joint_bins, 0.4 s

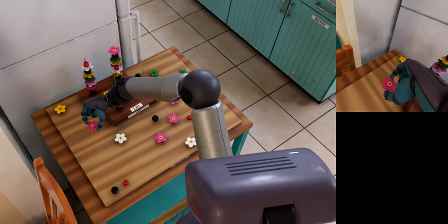R joints 13 43 19 89 47 30 -59, 629 137 95, -13 35 -93, 90 44 4, 23, tips 15 20 124, 15 71 125, 7 45 66, -10 41 60, -22 41 54. Torso joints 665. Base. Camera -91 335 1141, 47 -35 -81, -58 -82 2

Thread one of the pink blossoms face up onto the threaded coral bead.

123 103 105 108 110 158 175 21 128 128 128 128 128 128 128 128 128 128 128 128 128 128 128 128 128 128 128
